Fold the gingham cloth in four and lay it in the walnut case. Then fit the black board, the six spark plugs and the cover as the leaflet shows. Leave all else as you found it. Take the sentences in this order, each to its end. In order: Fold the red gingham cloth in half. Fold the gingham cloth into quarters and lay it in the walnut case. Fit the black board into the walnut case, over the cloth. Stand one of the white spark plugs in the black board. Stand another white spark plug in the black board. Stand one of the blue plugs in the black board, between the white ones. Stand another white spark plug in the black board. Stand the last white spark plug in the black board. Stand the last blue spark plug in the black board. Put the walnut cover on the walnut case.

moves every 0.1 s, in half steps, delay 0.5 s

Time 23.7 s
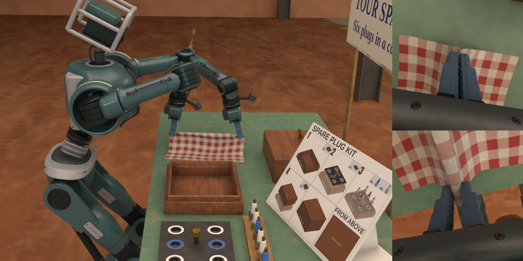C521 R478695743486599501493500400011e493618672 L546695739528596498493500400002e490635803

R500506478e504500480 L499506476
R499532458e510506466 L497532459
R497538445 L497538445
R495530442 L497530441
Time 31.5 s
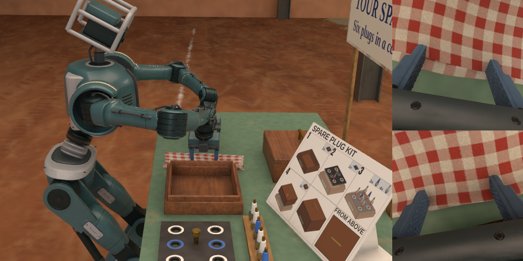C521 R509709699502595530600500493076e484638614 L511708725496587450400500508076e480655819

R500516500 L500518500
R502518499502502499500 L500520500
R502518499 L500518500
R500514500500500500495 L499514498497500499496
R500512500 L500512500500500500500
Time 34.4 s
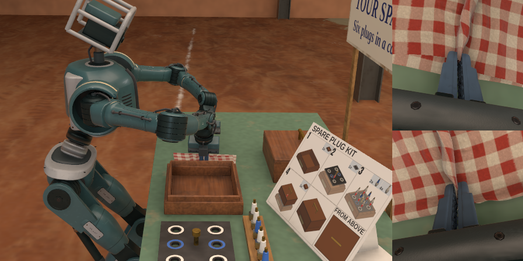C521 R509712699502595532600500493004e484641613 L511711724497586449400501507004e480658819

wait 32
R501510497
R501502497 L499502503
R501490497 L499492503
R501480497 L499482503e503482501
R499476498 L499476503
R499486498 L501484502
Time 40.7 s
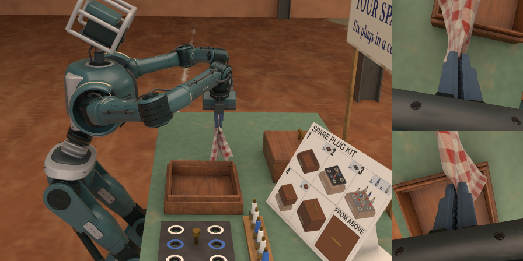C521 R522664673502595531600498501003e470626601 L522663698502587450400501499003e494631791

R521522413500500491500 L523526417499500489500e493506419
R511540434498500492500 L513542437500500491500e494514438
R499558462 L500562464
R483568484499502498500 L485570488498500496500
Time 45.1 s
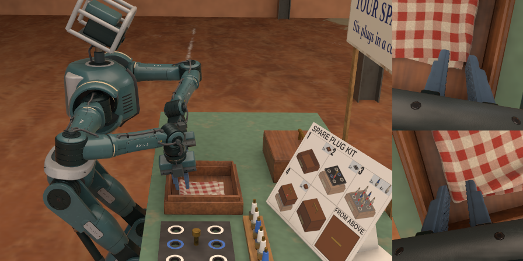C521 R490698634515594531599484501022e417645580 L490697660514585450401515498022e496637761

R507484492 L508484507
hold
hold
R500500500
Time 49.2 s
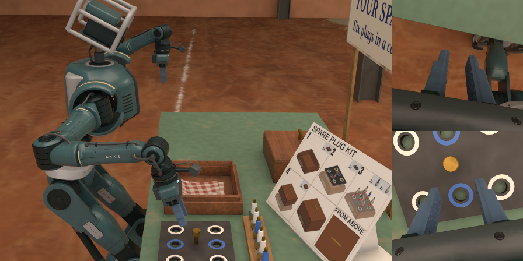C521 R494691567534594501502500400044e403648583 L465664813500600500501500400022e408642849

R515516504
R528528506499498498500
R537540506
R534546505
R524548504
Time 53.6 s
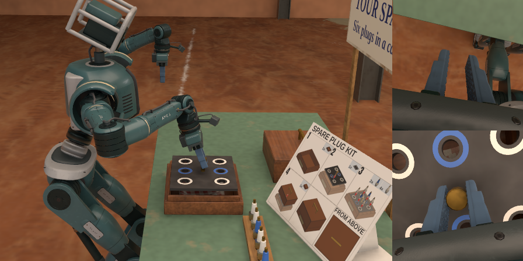C521 R509688647534594501502500400022e447639585 L465664813500600501502501400022e407642849

R500518500
hold
R498508501
hold
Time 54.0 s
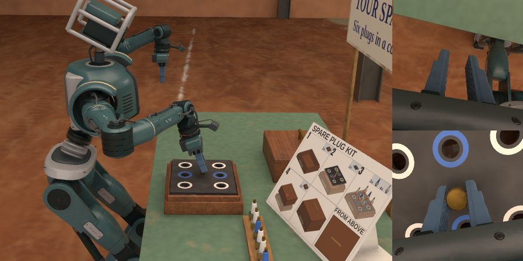C521 R509693648534594501502500400022e448641585 L465664813500600501502501400022e407642849

hold
R500504500500500500522
R502500499
R502498499
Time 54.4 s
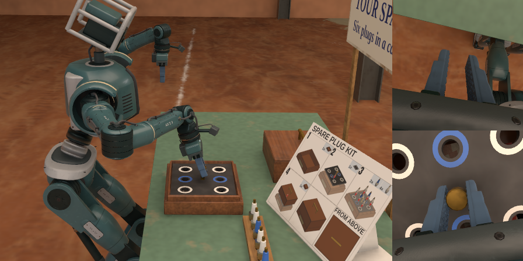C521 R509696648534594501502500400022e448641585 L464664813500600500502500400022e407642849

hold
hold
hold
R496488500
R491474500
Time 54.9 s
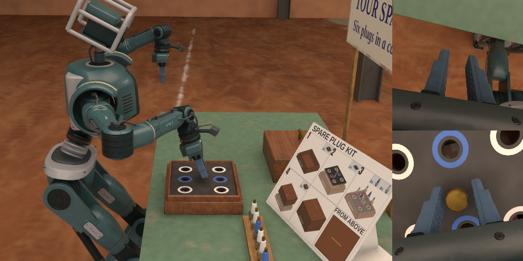C521 R509696648534594501502500400044e448642585 L465664813500600501502501400022e407642849

R484456499
R484444495501502502487
R507454470500510504500
R538472443500518504500
R561490420501524506500
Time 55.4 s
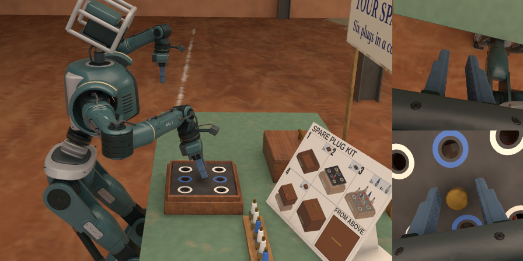C521 R508693648534594501502500400044e447641585 L465664813500600501502501400022e407642849

R570500409500528509500e508496503
R575504404500530509500e516492505
R576506401501530506500e525494510
R574508402501530506500e534494514
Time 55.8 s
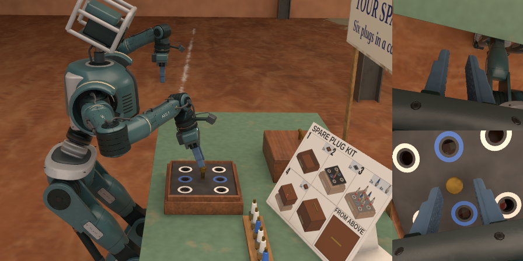C521 R508684643533594499497500400031e445639584 L464664813500600500502500400022e407642849

R572508408501528506500
R564504418501524506500
R554504430500522504500
R538504452499516503500
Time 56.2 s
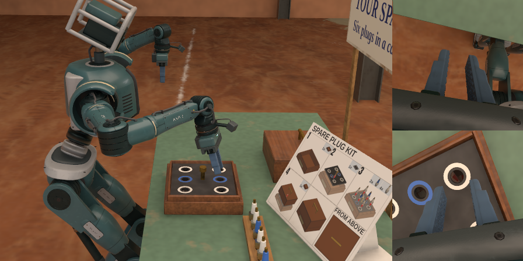C521 R524683623526596494476501403031e448638586 L465664813500600500502500400022e407642849

R522502473500508500500
R512500487
hold
hold
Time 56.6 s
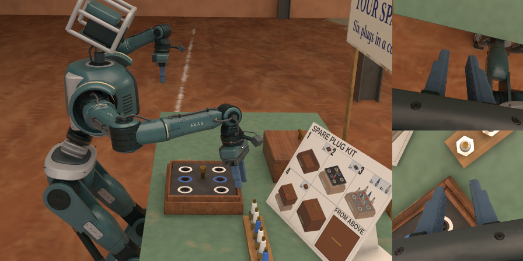C521 R540685602519598491455500411031e457637590 L465664813500600501502501400022e408642849

hold
R501510502498502501500
R502522504
R505536502
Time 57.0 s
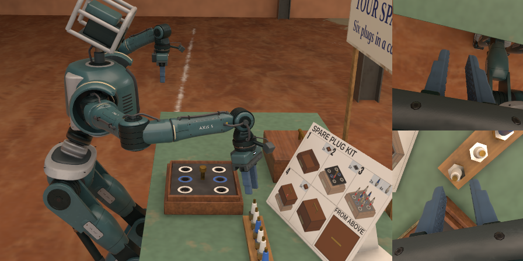C521 R543685599518598491452500412031e460637591 L465664813500600501502501400022e408642849

R507546501
R508550498
R509548496
R507536496
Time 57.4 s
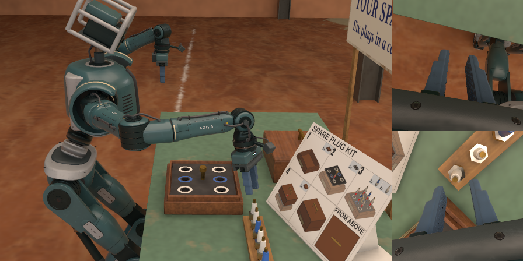C521 R544687599518598490451500413031e460638591 L465664813500600501502501400022e408642849

R505524497499500498469
R502514499
R500506500
R502502499
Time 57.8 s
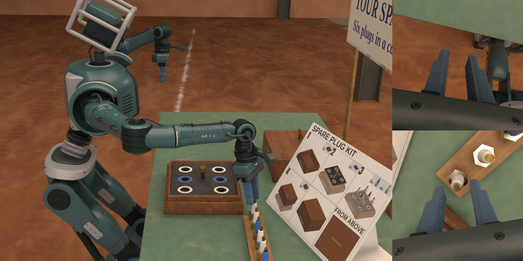C521 R545696599518598490451499413031e462642592 L465664813500600501502501400022e408642849

hold
hold
hold
hold
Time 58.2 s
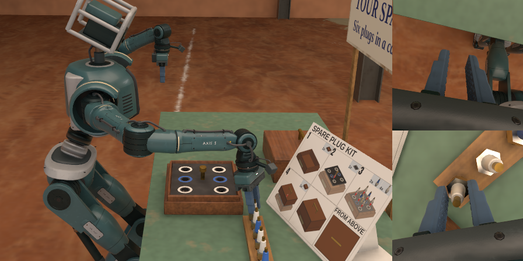C521 R546701598518598489451500413018e462643592 L465664813500600501502501400022e408642849

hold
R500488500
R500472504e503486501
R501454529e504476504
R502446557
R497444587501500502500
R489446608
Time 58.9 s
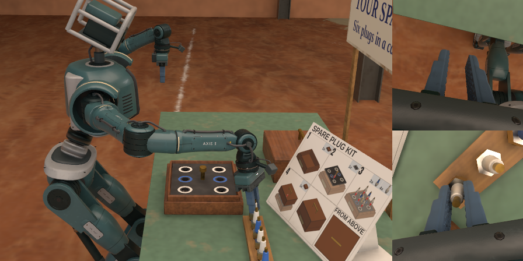C521 R546701598518598489451499413017e462643592 L465664813500600501502501400022e408642849

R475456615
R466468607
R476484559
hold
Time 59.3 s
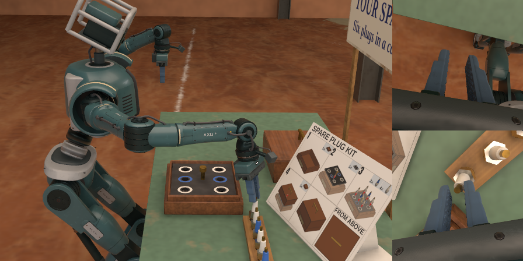C521 R546691607518598489451500413017e464638594 L465664813500600501502501400022e408642849

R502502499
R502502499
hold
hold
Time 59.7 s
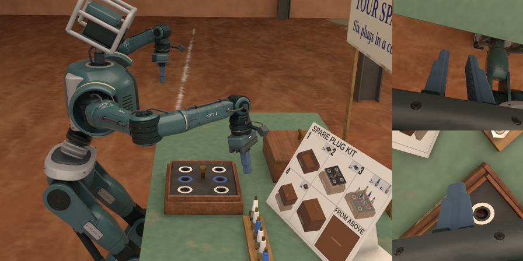C521 R540682631518598489451499413000e467635597 L464664813500600500502500400022e408642849

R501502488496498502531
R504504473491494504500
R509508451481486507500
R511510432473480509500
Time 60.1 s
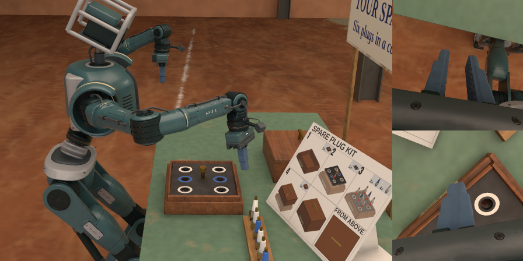C521 R540682631518598490451500413000e467635597 L465664813500600501502501400022e408642849

R513510424471480510500
R514508426471480508500
R510506444478484505500
R507504465486490503500
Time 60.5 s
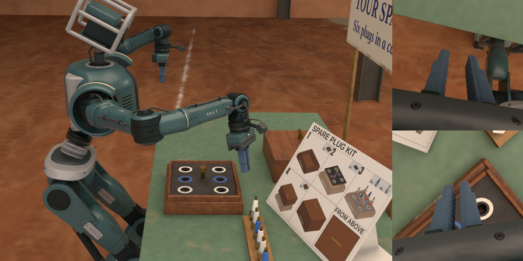C521 R541683625516597483456492411017e468635597 L465664813500600501502501400022e408642849

R504502485
hold
R500500500
hold
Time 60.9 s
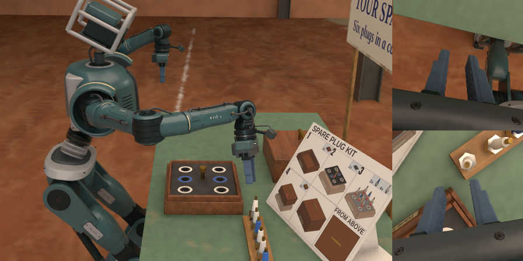C521 R544685609514593466470471409031e468636597 L465664813500600501502501400022e408642849

hold
R501508497
R503518492
R504534487e503504501
R507544483
R506546481
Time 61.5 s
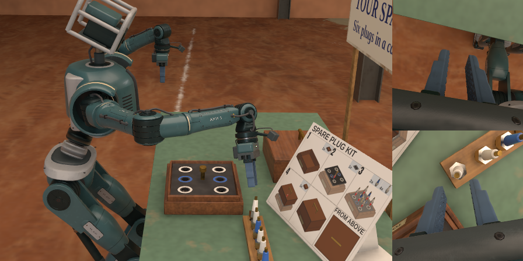C521 R545685607514592464472468409031e468636597 L465664813500600501502501400022e408642849

R506546481
R505536484
R504522491500498500469
R503512496
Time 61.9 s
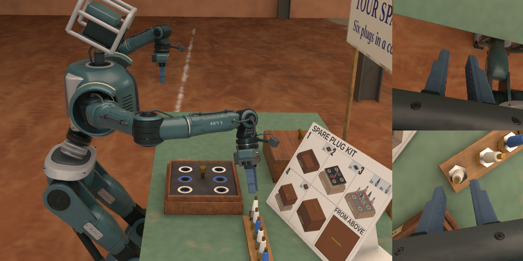C521 R546692605514592464472469409031e469637597 L465664813500600501502501400022e408643849

R501506497500500500500
hold
hold
R500490504
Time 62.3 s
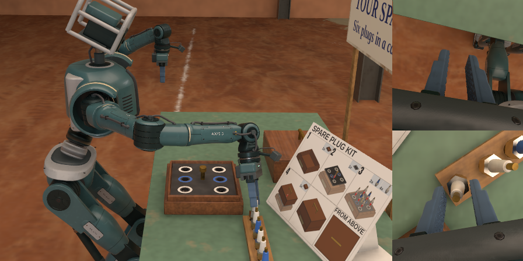C521 R547700602513592464473469409026e469641597 L465664813500600501502501400022e408643849

R501476511
R505458527502502499500
R501446547506504499500
R495442574510506497500
R487444598512508496500e518474518
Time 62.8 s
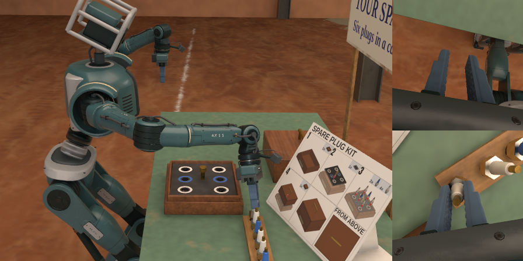C521 R547700601513592464473469409016e469641597 L465664813500600501502501400022e408643849

R473456612514510497500e515474517
R462466615516512496500e511482512
R450478615515512495500e506490508
R441490615515510495500e505494506
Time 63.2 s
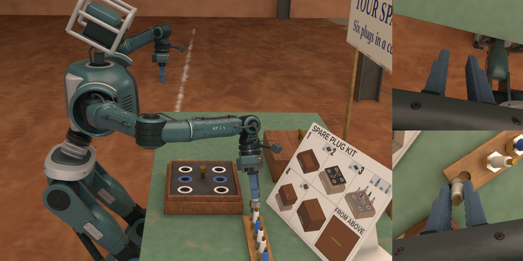C521 R547691609513593466470472409016e471637599 L465664813500600501502501400022e408643849

R439500614516510496500e509498509
R439504609516512496500
R443512596513510495500
R451516576512508496500
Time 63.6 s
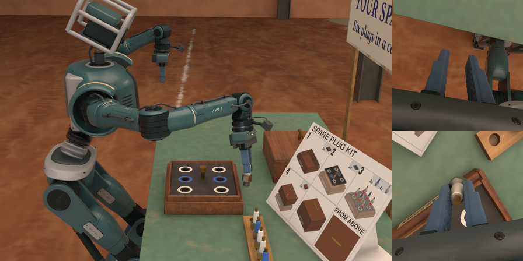C521 R540682634514596475462482409016e473633602 L465664813500600501502501400022e408642849

R464516554508506498500
R478512531
R491506513502500499500
hold
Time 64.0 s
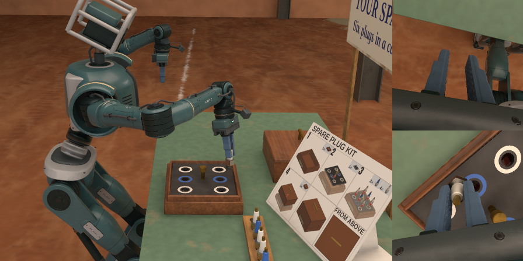C521 R527682658517597485455494411016e476633605 L465664813500600501502501400022e408642849

R500500500
hold
R502500499
R507506496
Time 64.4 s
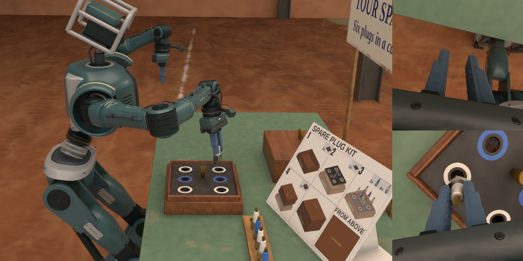C521 R520685668518598488452498412016e478634606 L465664813500600501502501400022e408642849

R512516492
R510522493
R506526495501500497500
R504528498
R502528499500500500500e499502498
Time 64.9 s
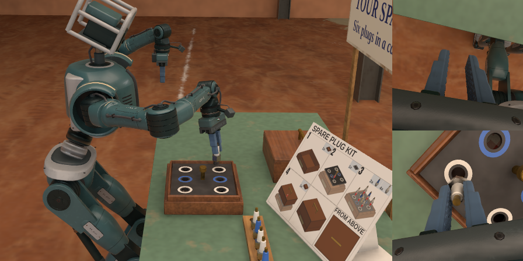C521 R521685668518598489452499412016e478634606 L465664813500600501502501400022e408642849

R500526500e501502502
R500524500
R500518500
hold
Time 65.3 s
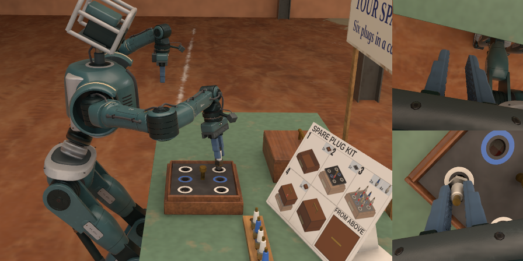C521 R522690666519598489452500412016e478637606 L465664813500600501502501400022e408642849

hold
R500508500501500502515
R500502500
R500500500
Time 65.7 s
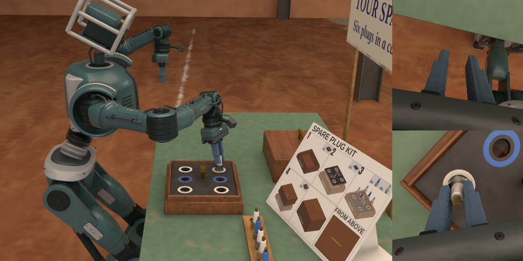C521 R522693666519597489452500413016e478637606 L464664813500600500502500400022e408643849

hold
hold
hold
hold
hold
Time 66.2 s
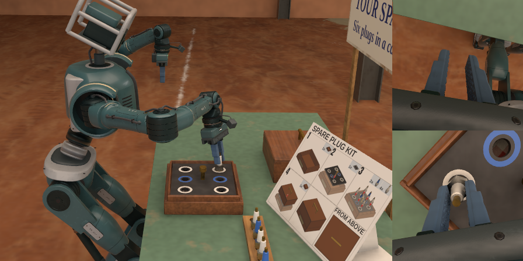C521 R522694666519598489451500413029e478637606 L465664813500600501502501400022e408643849

R498488501
R498472501
R498450501
R501438493
R515448459
R528470419
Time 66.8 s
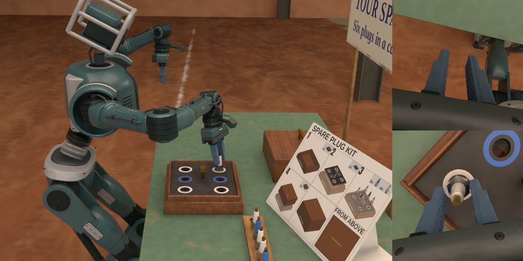C521 R522693666519598489451500413031e478637606 L465664813500600501502501400022e408643849

R532492390e449504452
R531508379
R530514377
R531514375
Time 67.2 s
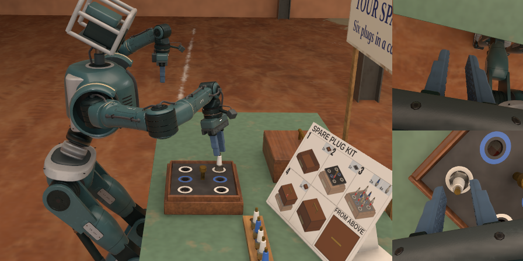C521 R522682665519598489452500412031e475633604 L465664813500600500502500400022e408643849

R531510375
R533508374500500500500e474506484
R532510377e481500489
R530510377
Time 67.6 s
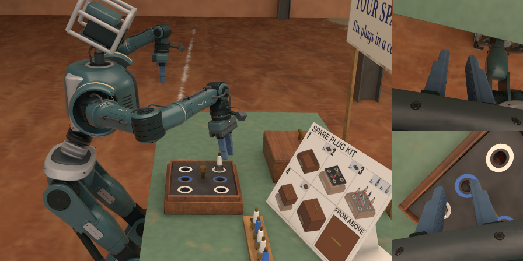C521 R530681638519598490452500413031e464636594 L464664813500600501502501400022e408642849

R526510391
R524506410
R518502437
R512500465
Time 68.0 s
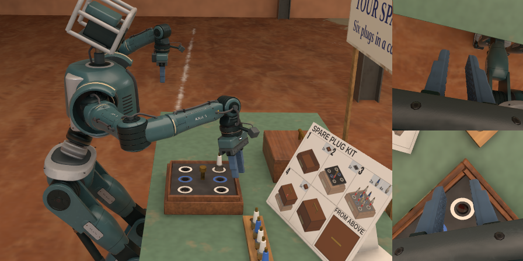C521 R537683613518598490451500413031e457638590 L464664813500600500502500400022e408643849

R508500485
hold
hold
hold
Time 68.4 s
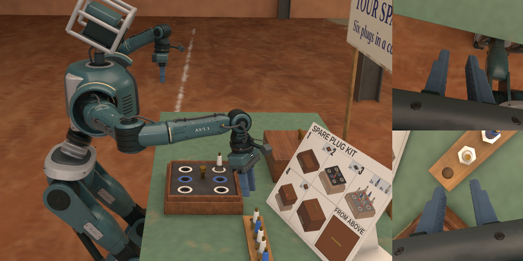C521 R542685590518598490451500413031e458639590 L465664813500600501502501400022e408642849

hold
R502510499
R503520496
R504536496
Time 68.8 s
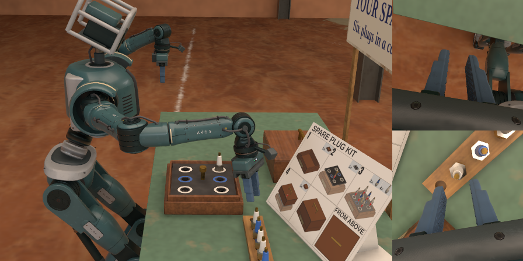C521 R543685588518598490452500413031e459639590 L465664813500600501502501400022e408642849

R507546496
R509550496
R509548496
R507538496
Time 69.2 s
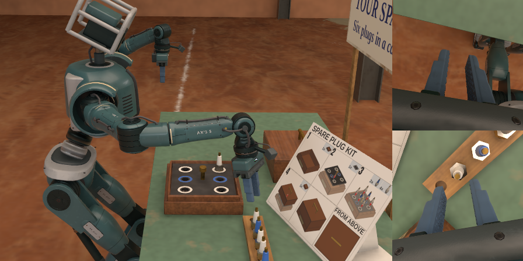C521 R544686587518598490451500413031e459640590 L465664813500600501502501400022e408642849

R505524497500500500469
R504514498
hold
R500502500
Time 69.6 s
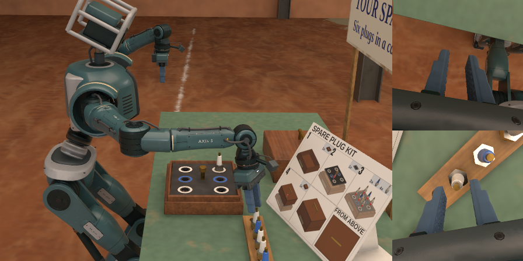C521 R545696586518598490452500413031e460643591 L465664813500600501502501400022e408642849

hold
hold
hold
hold
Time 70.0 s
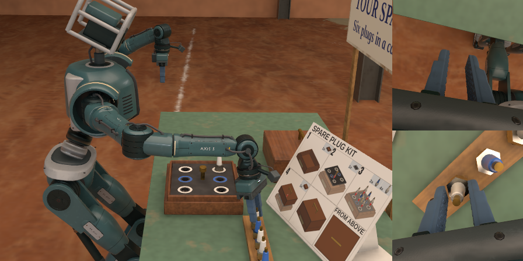C521 R546701586518598490452500413017e461644592 L465664813500600501502501400022e408642849

R500488500
R499476503e503484501
R493460513
R484450526
R468448552
R453452575
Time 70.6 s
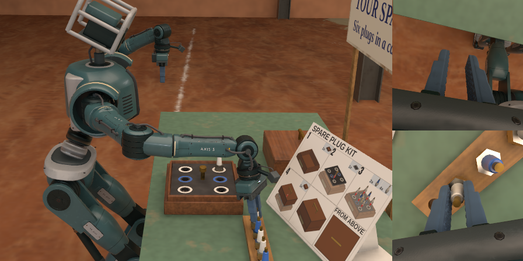C521 R546701586518598490452500413016e461644592 L465664813500600501502501400022e408642849

R447454590
R445458595
R444474598
R444492598e492492497
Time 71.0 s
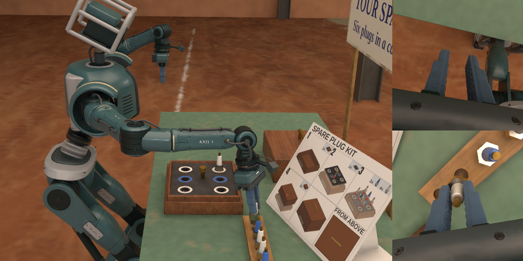C521 R543692590518598490451500413016e458640590 L465664813500600501502501400022e408642849

R451508590
R463514573
R475514548
R484510530503500501500
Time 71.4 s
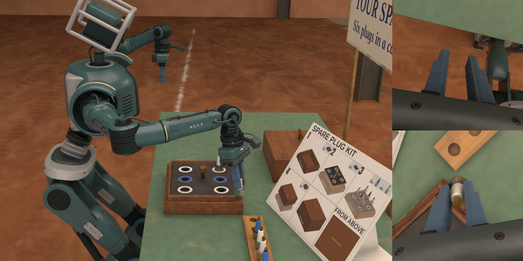C521 R532682610519598489452500413016e452639587 L465664813500600501502501400022e408642849

R492504515
hold
hold
hold
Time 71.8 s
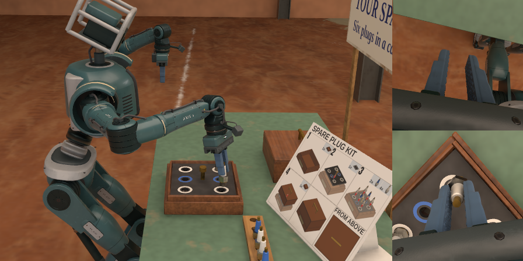C521 R522684627518598489452499413016e453638588 L465664813500600501502501400022e408642849

R507508496498500501500
R513518494497500504500
R512524496
R508528498
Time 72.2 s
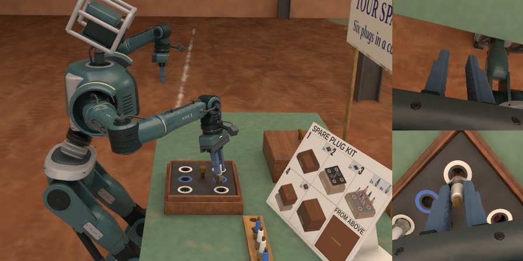C521 R520685630518598490451500413016e453639588 L465664813500600501502501400022e408642849

R504528498
R502528499
R502528499
R501528497
